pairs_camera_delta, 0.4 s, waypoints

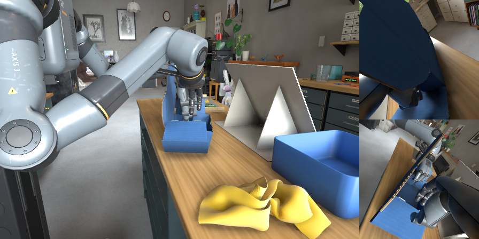R 22 -20 674, 3 91 42, 13 -42 90, 27, tips 17 25 123, 25 68 125, 6 68 125, -17 91 121. L 24 8 909, 2 98 19, -20 -18 96, 0, tips 16 -44 106, 25 -58 109, 6 -45 63, -14 -43 56. Base. Camera 1096, -1 -96 -27

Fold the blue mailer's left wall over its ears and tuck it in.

R: position x=+19 y=+11 z=-17 rotation rx=+17.0 ry=+2.3 rz=-2.0 grip=+1 thumb thumb_x=+0 thumb_y=+0 thumb_z=+0 index index_x=+0 index_y=+0 index_z=+0 middle middle_x=+0 middle_y=+1 middle_z=+0 ring ring_x=+0 ring_y=-7 ring_z=+0 | L: position x=+0 y=+2 z=+0 rotation rx=+0.1 ry=-0.1 rz=+0.0 thumb thumb_x=+8 thumb_y=-20 thumb_z=-15 index index_x=-1 index_y=+19 index_z=-14 middle middle_x=+0 middle_y=+0 middle_z=+0 ring ring_x=+0 ring_y=+0 ring_z=+0 | base forward=+0 left=+0 turn_left=+0.0
